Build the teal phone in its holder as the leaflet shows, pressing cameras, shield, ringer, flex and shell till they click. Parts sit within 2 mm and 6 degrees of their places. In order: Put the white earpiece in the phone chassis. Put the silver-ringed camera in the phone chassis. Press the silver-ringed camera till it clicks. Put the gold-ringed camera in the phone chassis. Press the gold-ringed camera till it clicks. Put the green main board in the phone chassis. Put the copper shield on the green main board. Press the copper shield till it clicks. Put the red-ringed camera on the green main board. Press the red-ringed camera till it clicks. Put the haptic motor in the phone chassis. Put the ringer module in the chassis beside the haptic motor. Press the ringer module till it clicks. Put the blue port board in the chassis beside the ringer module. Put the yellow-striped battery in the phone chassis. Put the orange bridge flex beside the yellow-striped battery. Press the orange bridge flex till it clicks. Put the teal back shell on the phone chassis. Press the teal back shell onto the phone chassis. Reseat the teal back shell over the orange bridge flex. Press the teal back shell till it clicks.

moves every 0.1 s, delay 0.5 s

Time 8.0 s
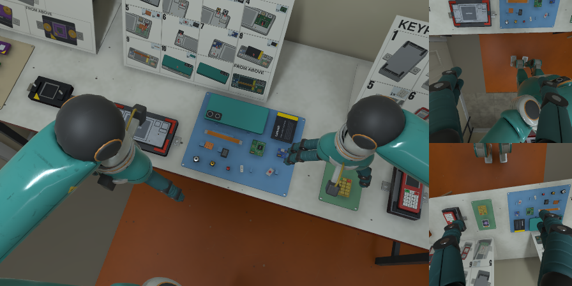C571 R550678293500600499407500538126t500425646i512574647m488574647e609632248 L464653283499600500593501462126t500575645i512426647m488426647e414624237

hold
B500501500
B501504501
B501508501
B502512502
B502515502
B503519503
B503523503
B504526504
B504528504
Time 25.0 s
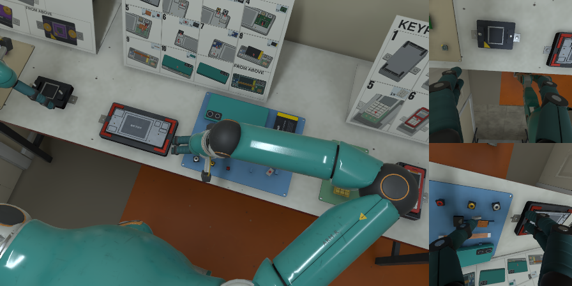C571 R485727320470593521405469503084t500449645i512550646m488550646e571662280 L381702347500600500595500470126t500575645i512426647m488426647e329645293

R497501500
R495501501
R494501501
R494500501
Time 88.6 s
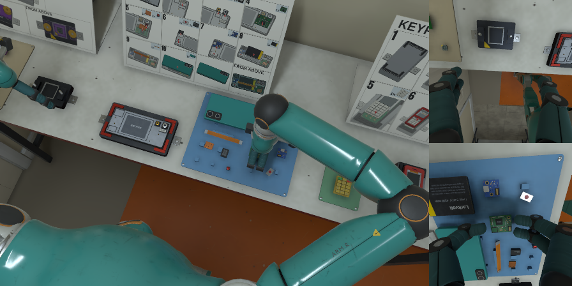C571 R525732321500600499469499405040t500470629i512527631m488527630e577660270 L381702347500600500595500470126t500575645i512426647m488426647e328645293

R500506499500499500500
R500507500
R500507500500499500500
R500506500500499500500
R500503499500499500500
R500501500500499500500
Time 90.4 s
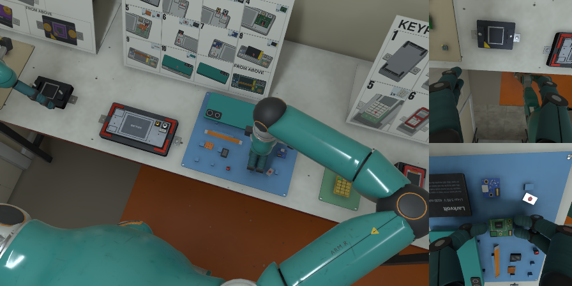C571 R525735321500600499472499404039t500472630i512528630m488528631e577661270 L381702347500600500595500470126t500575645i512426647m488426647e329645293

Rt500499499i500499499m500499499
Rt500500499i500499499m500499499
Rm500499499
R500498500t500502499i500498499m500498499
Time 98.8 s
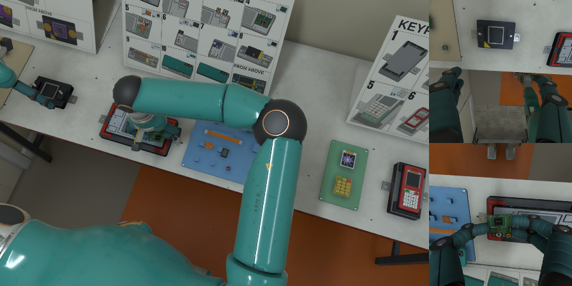C571 R458728330507600498403507525034t500474629i512524630m488524630e523653306 L381702347500600500595500470126t500575645i512426647m488426647e329645293

hold
hold
R501504500
R502507500499500501500
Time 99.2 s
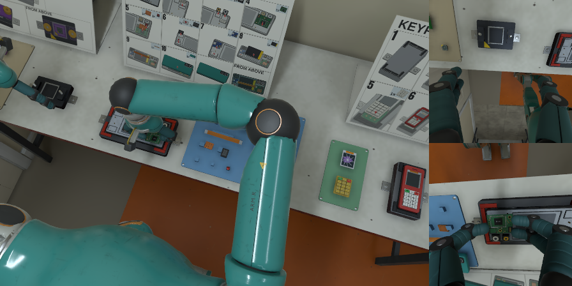C571 R457729330507600499405507531034t500474629i512524630m488524630e523653307 L381702347500600500595500470126t500575645i512426647m488426647e329645293

R502507500
R502505501
R501503500
R500502500500500501500
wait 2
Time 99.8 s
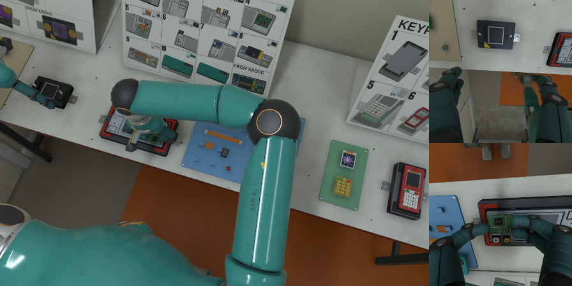C571 R458731330506600498405506531034t500474629i512524630m488524630e524655307 L381702347500600500595500470126t500575645i512426647m488426647e329645293

hold
hold
hold
Rt500501499i500499500m500499500
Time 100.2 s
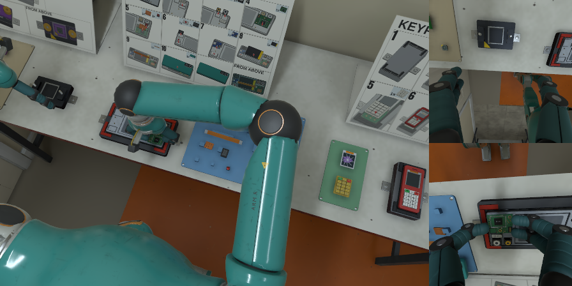C571 R458733330505600498405505531034t500474629i512524630m488524630e524656307 L381702347500600500595500470126t500575645i512426647m488426647e329645293

Rt500499500i500499500m500499500
Rt500498500i500502500m500502500
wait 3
R500499500
R500497500
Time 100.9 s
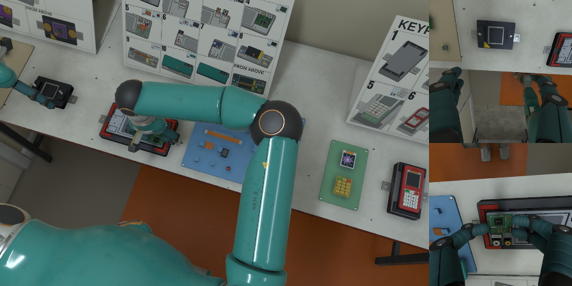C571 R458733330505600498405505531034t500474629i512524630m488524630e524656307 L381702347500600500595500470126t500575645i512426647m488426647e329645293

R500495500
R500494500
R500495500
hold
R500499500
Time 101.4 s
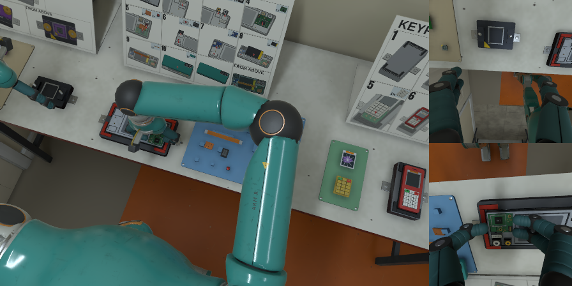C571 R458732330505600498405505531037t500472629i512526630m488526630e524655307 L381702347500600500595500470126t500575645i512426647m488426647e329645293

hold
hold
hold
R500498500t500494502i500508503m500508503
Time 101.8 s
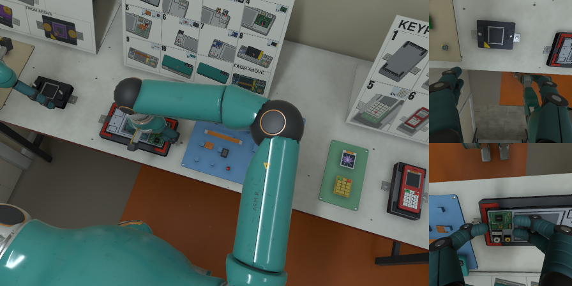C571 R458730330505600498405505531037t500472629i512526630m488526630e524654307 L381702347500600500595500470126t500575645i512426647m488426647e329645293

R501495500500499500500t500490508i500516514m500516514
R505490498499495500500t500478516i500520515m500520515
R510487496497489501500t500482513
R514487494496482503500i500508504m500508504e519496494
R518490493495477504500e521499494
R519492494494473504500
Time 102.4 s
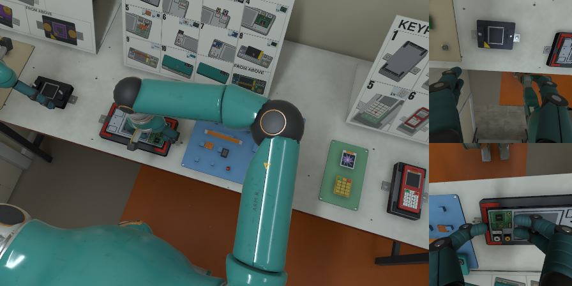C571 R458729330505600498405505531050t500467632i512534636m488534636e525654306 L381702347500600500595500470126t500575645i512426647m488426647e329645293

R520495493493471505500
R520495493494470506500
R520496493494470507500
R520497493494470507500e521510493
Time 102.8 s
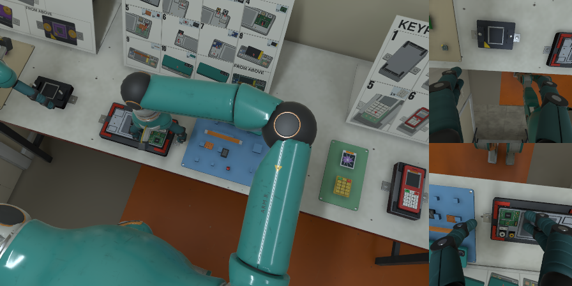C571 R464724327502600494400502506083t500449646i512549646m488549646e532652304 L381702347500600500595500470126t500575645i512426647m488426647e329645293

R521498493495470508500e520508492
R521499493496470509500
R520500493496470509500
R520503492496472509500
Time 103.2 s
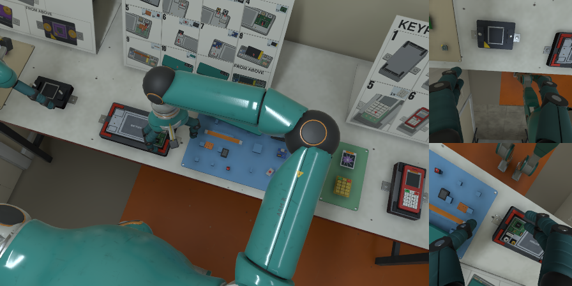C571 R472721324497599485408492463084t500449645i512550646m488550646e542657301 L381702347500600500595500470126t500575645i512426647m488426647e329645293

R519504493497475509500
R516506494498481508500
R511508496498487505500
R506507498499492503500
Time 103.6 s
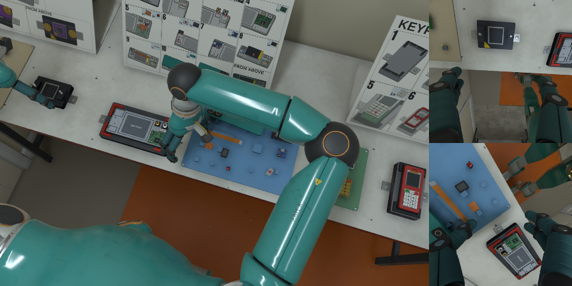C571 R481721321493597476435477427084t500449645i512550646m488550646e551662298 L381702347500600500595500470126t500575645i512426647m488426647e328645293

R502504500500496501500
R500502500
hold
hold
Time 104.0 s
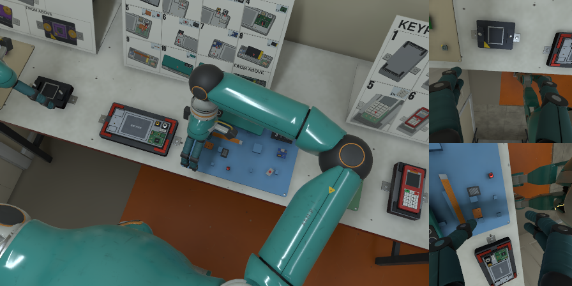C571 R488723318489595470462468413084t500449645i512550646m488550646e557667294 L381702347500600500595500470126t500575645i512426647m488426647e328645293

hold
hold
R500505499e500499500
R500510499e499501501
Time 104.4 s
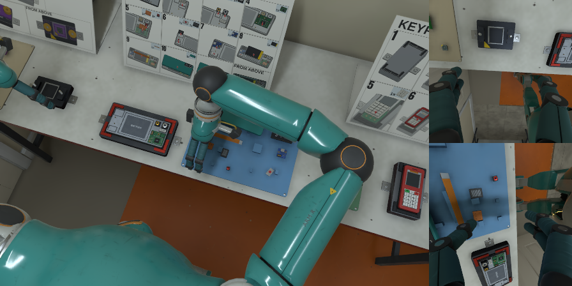C571 R488724318489595470465468412084t500449645i512550646m488550646e558668294 L381702347500600500595500470126t500575645i512426647m488426647e328645293

R500510499499501500500
R500508500
R500506500500501500500
R500504500500501499500
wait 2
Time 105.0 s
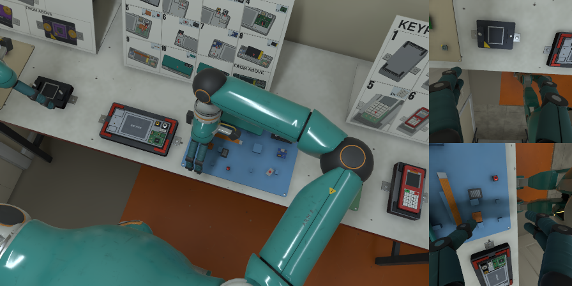C571 R488727317489595470465468412084t500449645i512550646m488550646e558669294 L381702347500600500595500470126t500575645i512426647m488426647e329645293

R500501498
R499501497
R499501496
R499501495
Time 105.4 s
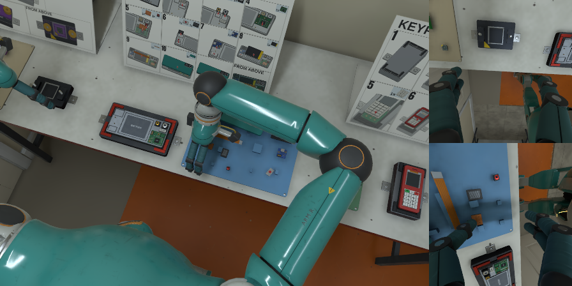C571 R488729317489595469463468413083t500449645i512550646m488550646e557670294 L381702347500600500595500470126t500575645i512426647m488426647e329645293

R499501494
R499500493t500501501
R499500493
R499501494
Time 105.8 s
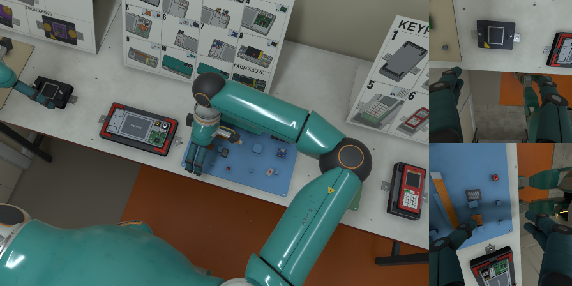C571 R488729317490595470463468413084t500449645i512550646m488550646e558670294 L381702347500600500595500470126t500575645i512426647m488426647e329645293

R499501494
R499501494
R499501494
R499501494
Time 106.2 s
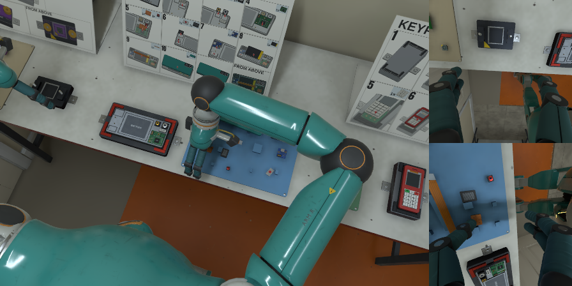C571 R487729314490595470463468413084t500449645i512550646m488550646e558669294 L381702347500600500595500470126t500575645i512426647m488426647e329645293

R499501494
R499501494t500501500
R499501493
R499501493
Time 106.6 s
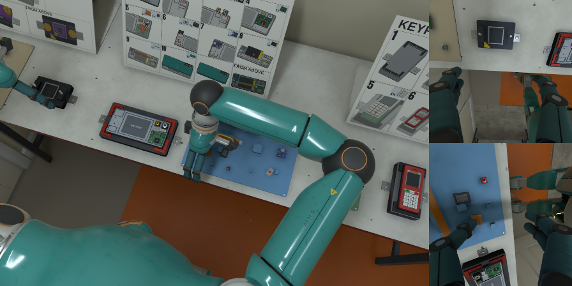C571 R487729312490595470463468413084t500449646i512550646m488550646e559669293 L381702347500600500595500470126t500575645i512426647m488426647e329645293

R499501494
R499500494
R499500494
R499501494t500501499
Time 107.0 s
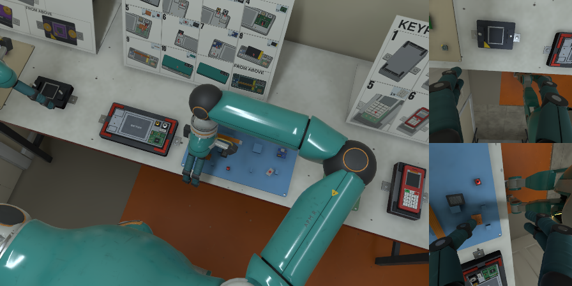C571 R486729309490595470463468413084t500449646i512550646m488550646e560669293 L381702347500600500595500470126t500575645i512426647m488426647e329645293

R499501495
R499500495
hold
hold
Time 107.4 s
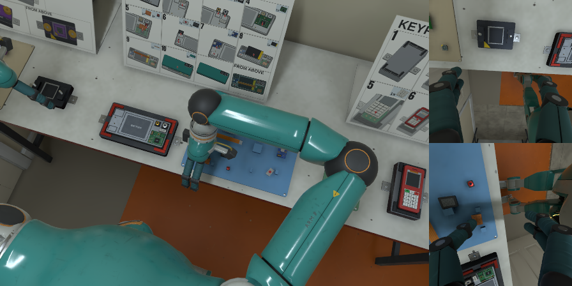C571 R486729307490595470463468413083t500449646i512550646m488550646e560669292 L381702347500600500595500470126t500575645i512426647m488426647e329645293

R500500503t500499500
R501500505e500498500
R501497504e501495499
R500493501
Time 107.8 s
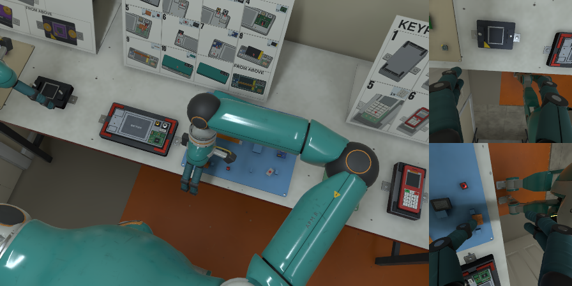C571 R486729304490595469463468413082t500450645i512550646m488550646e560670292 L381702347500600500595500470126t500575645i512426647m488426647e329645293

R500490500
R500489500
R500492500
hold
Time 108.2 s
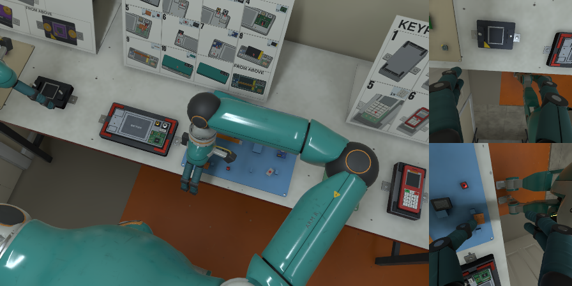C571 R486729306489595469463468413083t500450645i512550646m488550646e560669292 L381702347500600500595500470126t500575645i512426647m488426647e329645293

hold
hold
R501503503503500499500t500508497i500491496m500491496
R503505506506500498500t500512491i500488491m500488491
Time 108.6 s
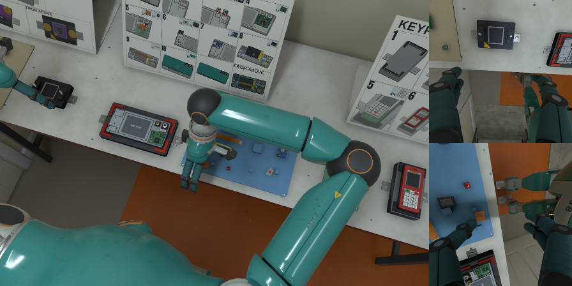C571 R486725306490595469463468413083t500450645i512550646m488550646e560667292 L381702347500600500595500470126t500575645i512426647m488426647e329645293

R503506506507500498500i500487487m500486487
R503506506507500498500t500509490i500488488m500488488
R503506506507500497500t500510491i500489492m500489492
R503506506507500497500t500508494i500489497m500490497
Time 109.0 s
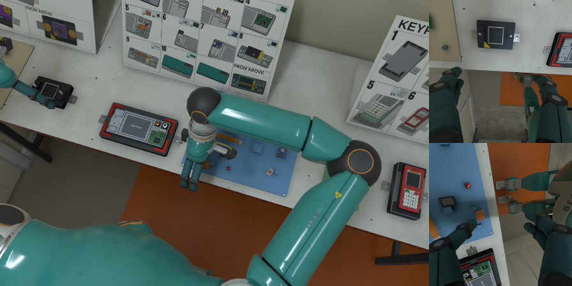C571 R486725306490595471463469412079t500451644i512547646m488547646e560667292 L381702347500600500595500470126t500575645i512426647m488426647e329645293

R503507506507500497500t500505497i500490499m500490499
R503507506508500497500t500503500i500495500m500495500
R503507505508500497500t500503500i500495500m500495500
R503507504507500497500t500506500i500496500m500496500
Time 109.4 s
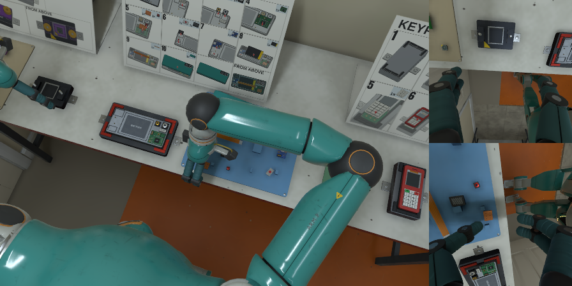C571 R488727309494598481462480410047t500466633i512530632m488530632e561666291 L381702347500600500595500470126t500575645i512426647m488426647e329645293

R502505503505500498500t500506500
R500504502504499499500t500505500e499495500
Rt500504500e499496500
R500500500t500499500
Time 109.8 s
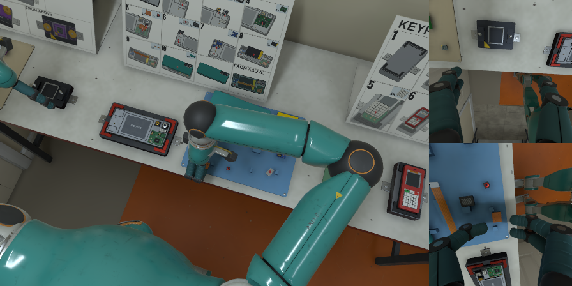C571 R489731312498600492462492408033t500472630i512522631m488522631e561666291 L381702347500600500595500470126t500575645i512426647m488426647e329645293

Rt500502499i500497499m500497499
Rt500502500i500499500m500499500
Rt500503499i500498499m500498499
Rt500501500i500501500m500501500
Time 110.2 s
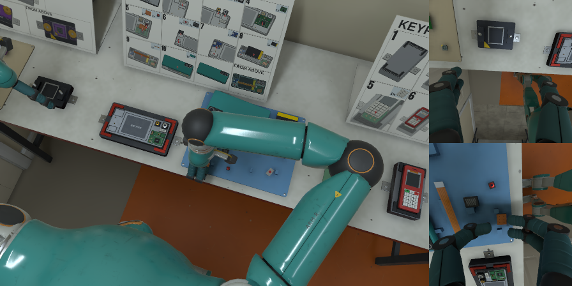C571 R489732313501600498462499407023t500478630i512518631m488518631e560665291 L381702347500600500595500470126t500575645i512426647m488426647e329645293

hold
hold
R500505499500501500500
R500510497
R500511497
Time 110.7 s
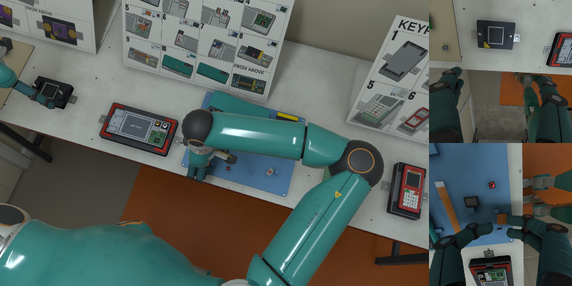C571 R489732313500600498462498407019t500481629i512517630m488517630e560665291 L381702347500600500595500470126t500575645i512426647m488426647e329645293

R500508499
R500505500500501499500
R500503500
R500502500501501500500
R500501500
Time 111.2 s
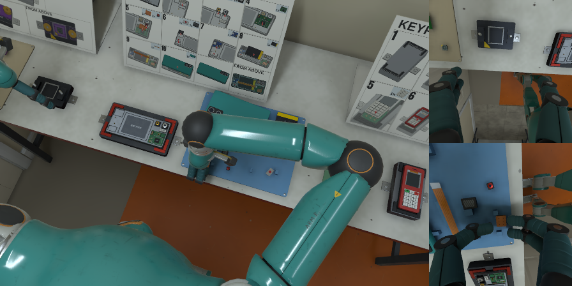C571 R489735312501600498461498408020t500480629i512518630m488518630e561667292 L381702347500600500595500470126t500575645i512426647m488426647e329645293

hold
hold
hold
Rt500505500i500495500m500495500
